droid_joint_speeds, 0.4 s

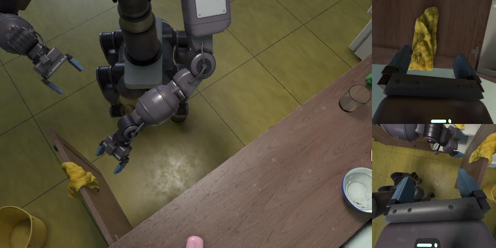R joints 6 45 -7 140 -118 71 -9, 429 -195 979, 40 63 -67, 82 -57 -5, 94. L joints 49 13 -62 64 23 -29 26, 652 -101 734, 55 -53 -65, 70 72 0, 94. Torso joints 237. Camera 965 182 1842, -38 2 -92, 3 100 1

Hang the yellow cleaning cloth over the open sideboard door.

[0.00, 0.00, 0.00, 0.00, 0.00, 0.00, 0.00, 0.00, 0.07, 0.31, 0.07, 0.65, 0.22, -0.69, 0.08, 0.00, 0.000]
